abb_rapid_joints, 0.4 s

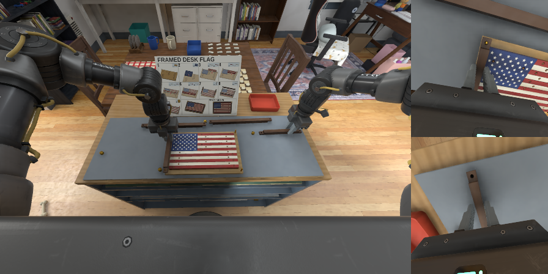R joints 93 42 -124 77 -59 9 34, 567 -424 39, 0 0 -100, -100 -5 0, 24. L joints 97 20 -120 104 -62 0 -7, 492 168 72, 0 0 -100, 2 -100 0, 17. Torso joints 792. Base. Head 0 56. Camera 121 -1 635, 56 0 -83, 0 -100 0
T_ROB_R: MoveAbsJ [93.4,41.8,-124.4,76.8,-58.8,9.5,33.8], vmax, fine, tool0;
T_ROB_R: g_MoveTo 24.2;
T_ROB_L: MoveAbsJ [97.2,20.4,-120.0,104.3,-61.7,0.1,-6.6], vmax, fine, tool0;
T_ROB_L: g_MoveTo 16.8;
Set_torso [791.7];
Set_base [0.0,0.0,0.0];
Set_head [0.0,56.1];

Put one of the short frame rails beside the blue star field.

T_ROB_R: MoveAbsJ [93.4,41.7,-124.4,76.8,-58.9,9.4,33.9], vmax, fine, tool0;
T_ROB_L: MoveAbsJ [96.5,20.4,-120.3,103.8,-61.5,-0.4,-7.1], vmax, fine, tool0;
T_ROB_L: g_MoveTo 0.0;
